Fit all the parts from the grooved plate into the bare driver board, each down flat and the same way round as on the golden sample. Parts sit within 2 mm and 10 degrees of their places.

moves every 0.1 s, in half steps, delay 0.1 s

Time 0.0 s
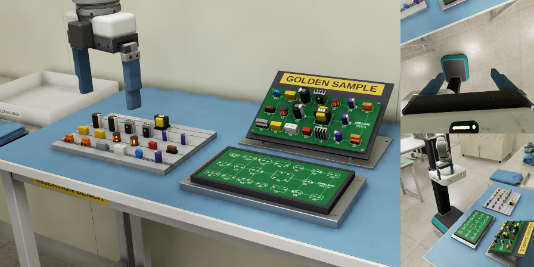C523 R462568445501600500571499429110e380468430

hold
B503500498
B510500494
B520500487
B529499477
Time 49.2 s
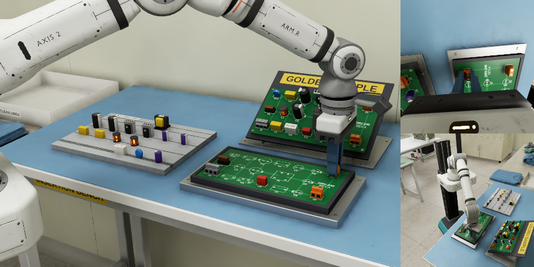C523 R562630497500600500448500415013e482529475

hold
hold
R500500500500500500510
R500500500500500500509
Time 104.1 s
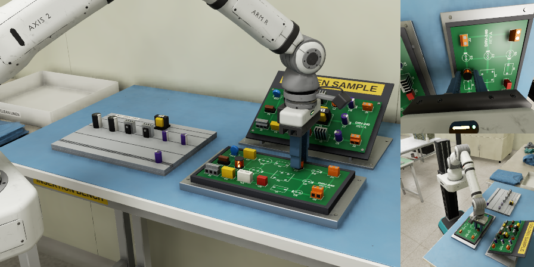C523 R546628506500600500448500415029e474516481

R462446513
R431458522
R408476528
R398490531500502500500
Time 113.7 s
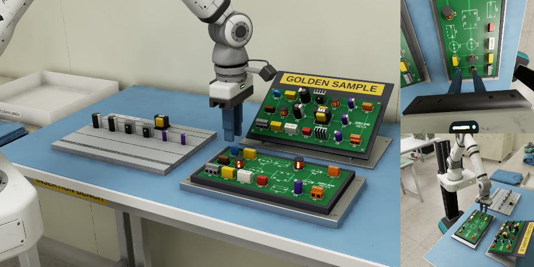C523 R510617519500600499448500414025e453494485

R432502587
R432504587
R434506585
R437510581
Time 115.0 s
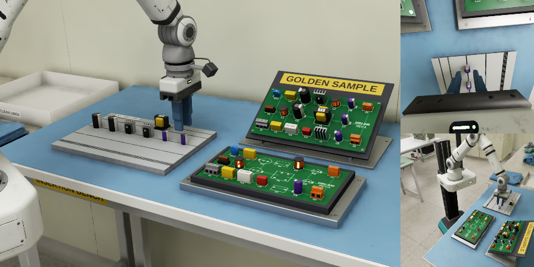C523 R484624552500600500449500414028e441497506

R500510500
R500524500
R500534500
R500536500
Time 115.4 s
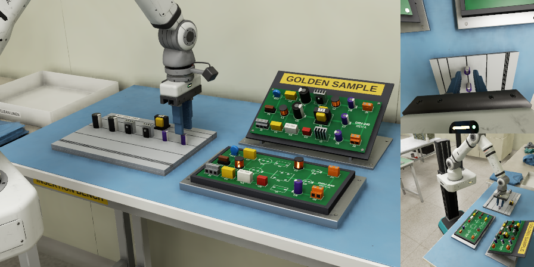C523 R484628552500600500449500414028e442499507

R500528500
R500518500
R500510500
hold
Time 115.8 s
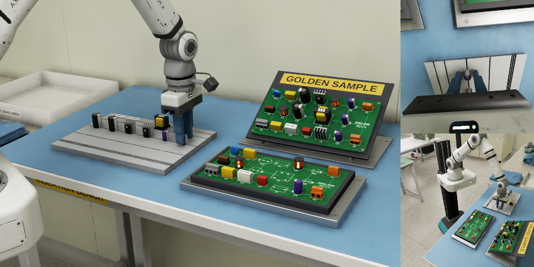C523 R484633552500600500449500414028e444502509

hold
R498498499500500500472
hold
hold
hold
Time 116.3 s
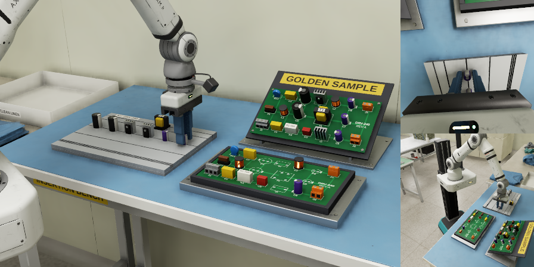C523 R484633552500600500449500414019e444503509

hold
hold
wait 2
R500486500
R501468498
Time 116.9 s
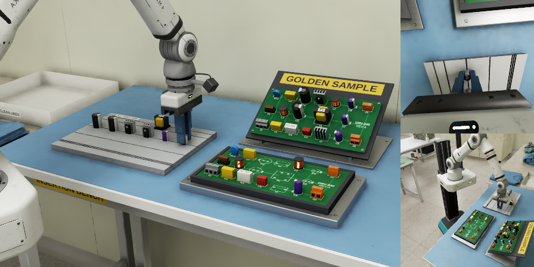C523 R484633552500600500449500414015e444502509

R504446495
R512432489
R535434466
R561448441
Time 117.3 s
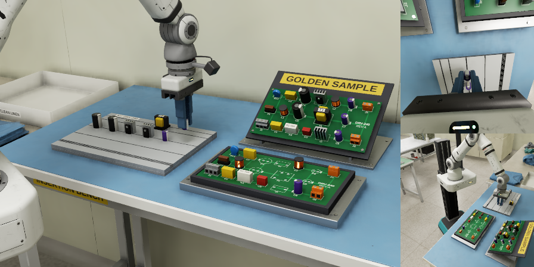C523 R486621551500600500449500414015e441497505

R576468425
R580482420
R580490420
R583492420
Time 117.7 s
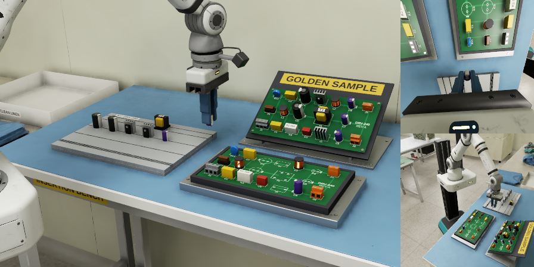C523 R502615535500600500449500414015e446493494

R581494419500502500500
R581494419
R581494419
R583494420
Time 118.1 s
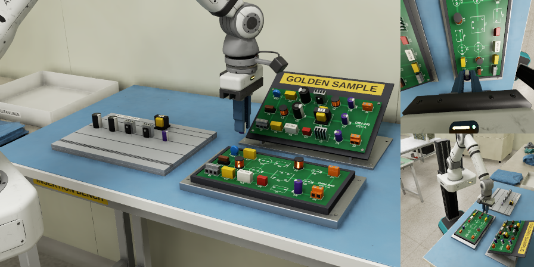C523 R519614518499600500448500415015e455496485

R581494422
R580496420
R578506422
R575518427
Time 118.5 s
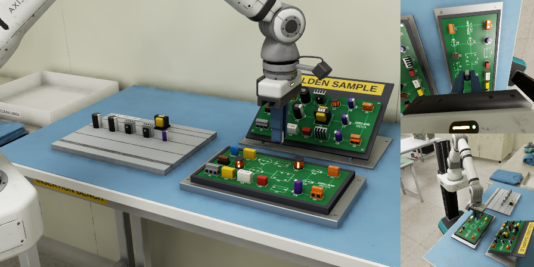C523 R537613501500600500448500415015e463501477

R554538446
R531552468
R513546487
R503532497
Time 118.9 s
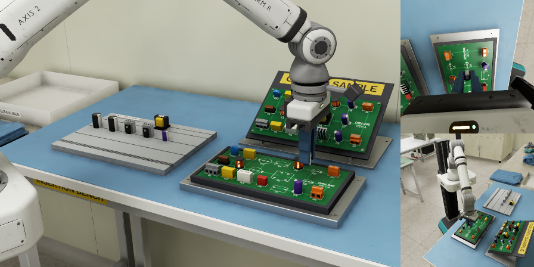C523 R547621491499600500448500415015e472510472

R500514500
hold
hold
R500510500
R500518500
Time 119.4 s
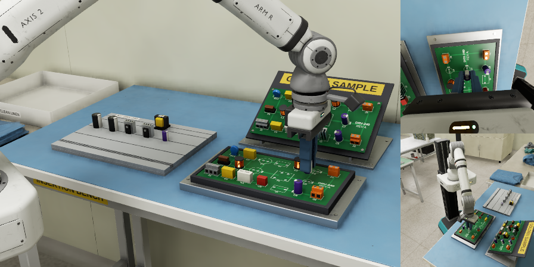C523 R547624491500600500448500415015e474512472

R502520501
R502514501
R499508502
R497504500
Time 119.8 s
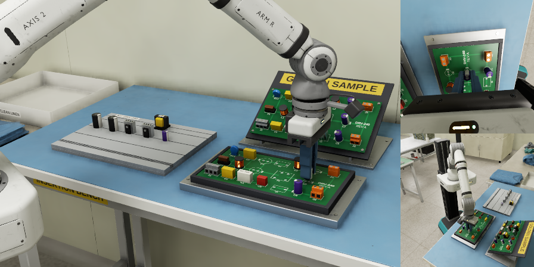C523 R548628491500600500448500415015e475514472

R498502499
hold
R501504498
R500506500
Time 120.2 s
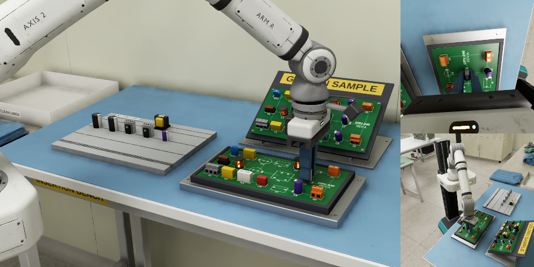C523 R547629491500600500448500415015e475514472

R500506500
hold
hold
R500502500500500500510
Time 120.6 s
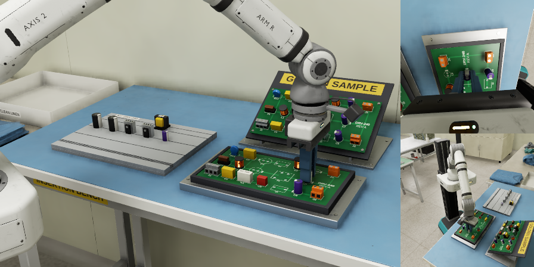C523 R548629491500600500448500415015e476515472

hold
hold
hold
R498490499
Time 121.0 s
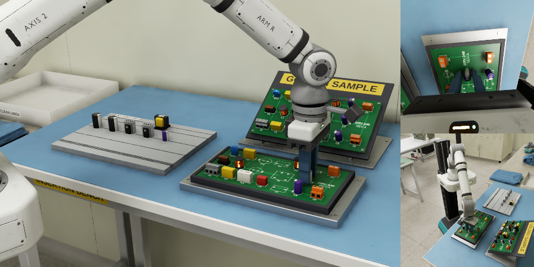C523 R548630491500600500448500415025e476515472

R500480500
R495464503
R490448510
R471444526
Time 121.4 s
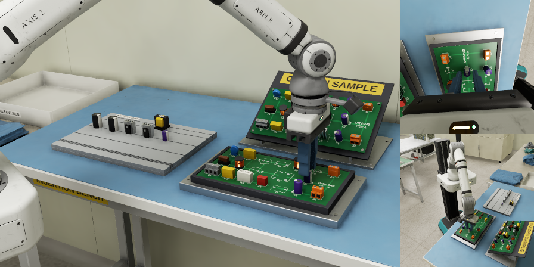C523 R547624491500600500448500415025e474513472

R447458547
R429476566
R421490572
R421498572
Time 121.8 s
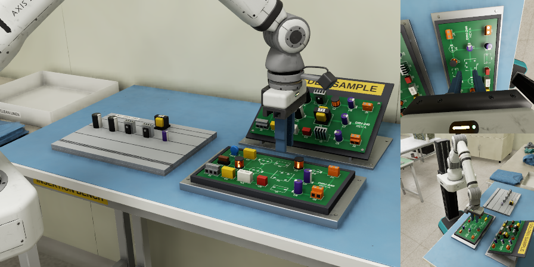C523 R535617502500600500448500415025e466503476

R421500572
R420502574
R420502574
R421502572500500500503
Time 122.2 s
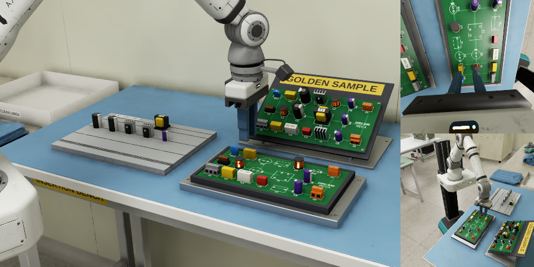C523 R518617518500600500448500415025e457497484

R421502572
R420502574
R420502574
R420502574
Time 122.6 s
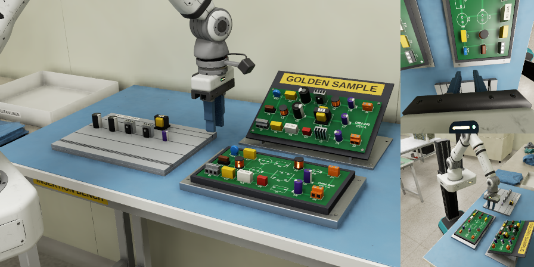C523 R500618533501600500448500415028e448494492

R421502572
R419504571
R422508571
R431512563
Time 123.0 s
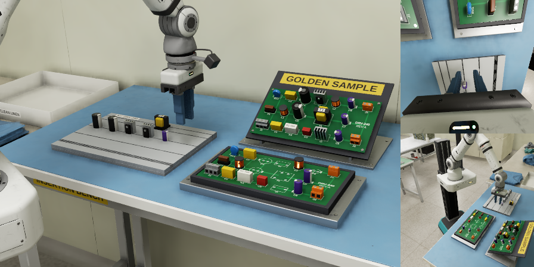C523 R483618549501600500448500415028e440493501

R444520553
R461524535
R479524519
R491518508
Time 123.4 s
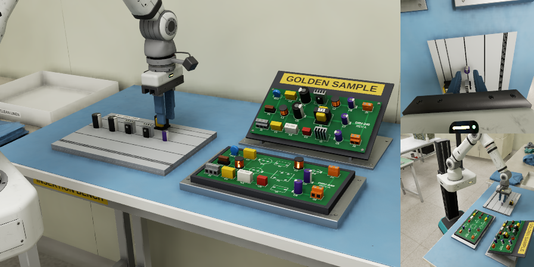C523 R473623559500600500448500415028e435495508

hold
hold
hold
R500512500
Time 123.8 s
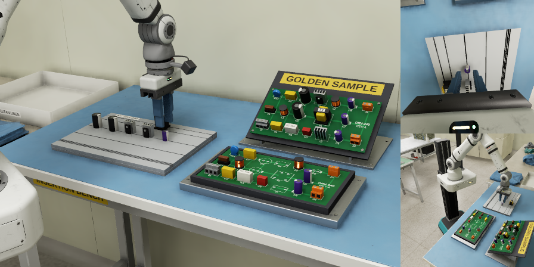C523 R472624559500600500448500415028e435496510

R500524500500502500500
R500532500
R500534500
R498528499
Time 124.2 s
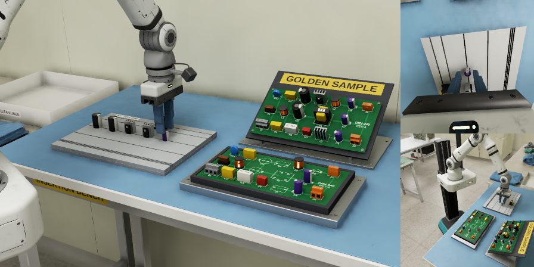C523 R472630559500600500447500415028e436499511

R500518500
R500508500
hold
hold
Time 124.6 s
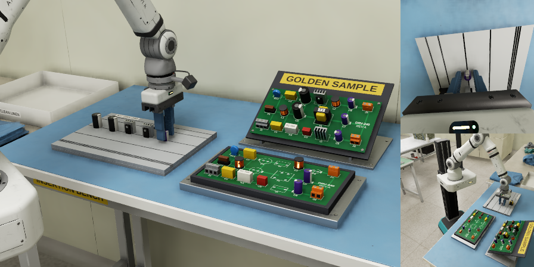C523 R472633560500600500447500415028e438501513

R498500499500500500472
hold
hold
hold
hold
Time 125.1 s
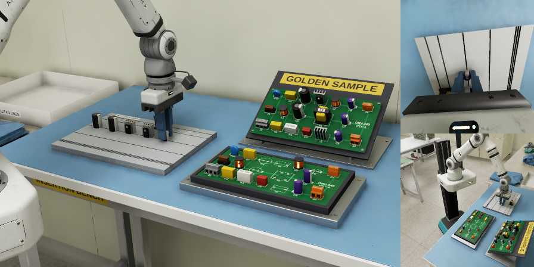C523 R472633559500600500447500415015e438501513

hold
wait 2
R500486500
R501468498
R504446495
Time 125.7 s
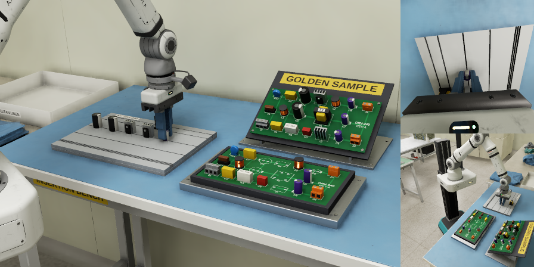C523 R472632559500600500447500415015e438501513

R513432490
R538436472
R566448453
R585468440
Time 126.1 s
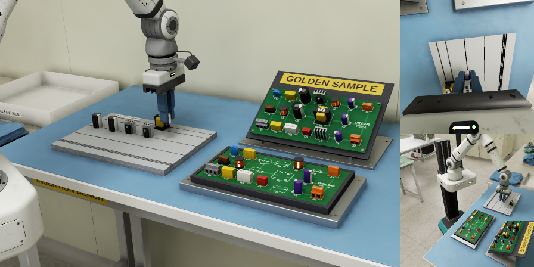C523 R476620557500600500447500415015e436494506

R591482435
R592492433
R594494432
R592494433
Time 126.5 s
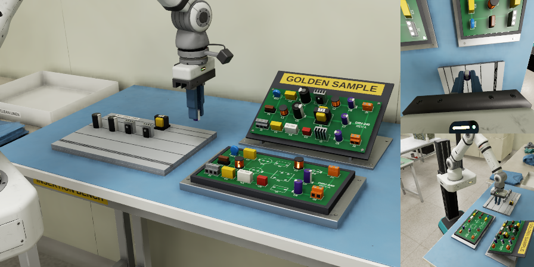C523 R495615543500600500447500415015e444493498

R592494433
R592494433
R592494433500498500500
R591494435
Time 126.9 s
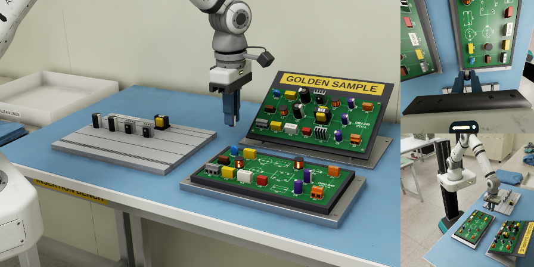C523 R515614529500600500447500415015e453497490

R592494433
R592494433
R591498435
R590506436
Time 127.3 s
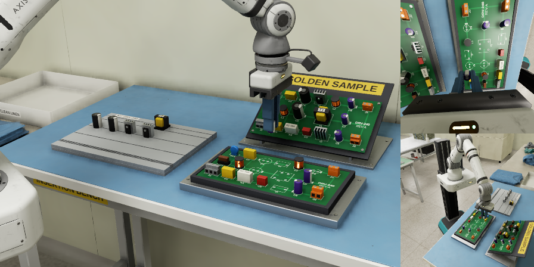C523 R535612515499600500448500415015e464504483

R583520439
R561538457
R536552475
R513546490
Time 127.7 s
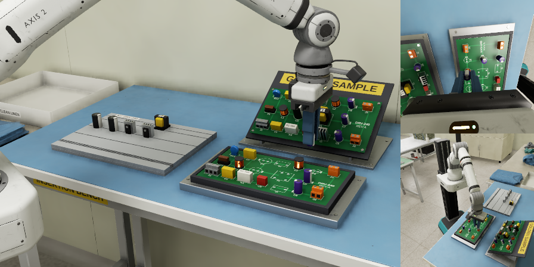C523 R552617503499600500448500415015e474515478

R503530497
R500514500
hold
hold
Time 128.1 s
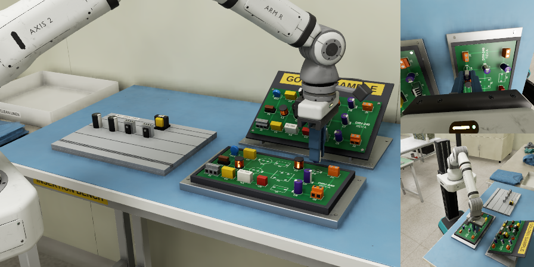C523 R554624501500600500448500415015e477519478

hold
R499508502
R499518502
R500520500
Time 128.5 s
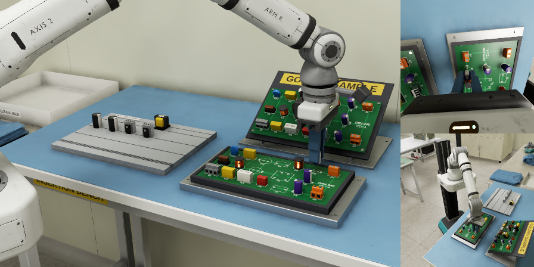C523 R554625502500600500448500415015e477520478

R500514500
R500508500
hold
hold
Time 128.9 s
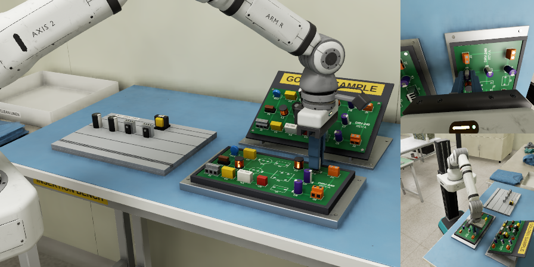C523 R554628502500600500448500415015e478522478

R498502499
R498504499
R500508500
hold
R500502500
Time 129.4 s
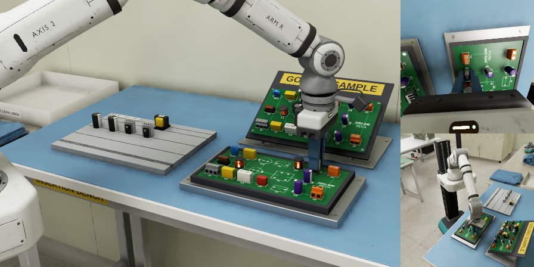C523 R554629502500600500448500415015e478522478

hold
hold
R500500500500500500510
hold
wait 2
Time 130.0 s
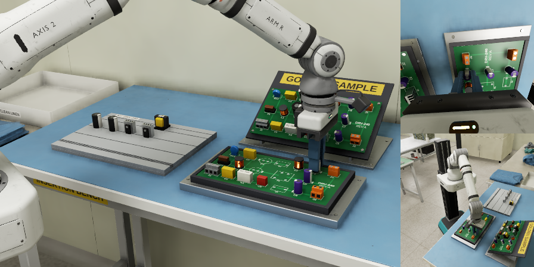C523 R554630502500600500448500415020e478522478

R500492500
R498480499
R495464503
R488448508
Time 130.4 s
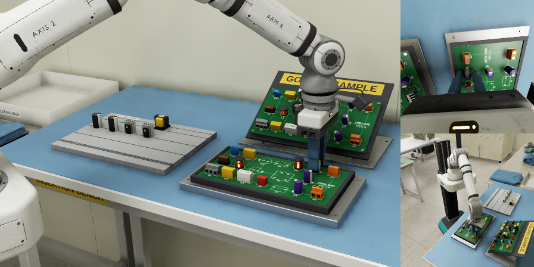C523 R554628502500600500448500415025e478521478

R468446523
R442458540
R420474554
R413488560
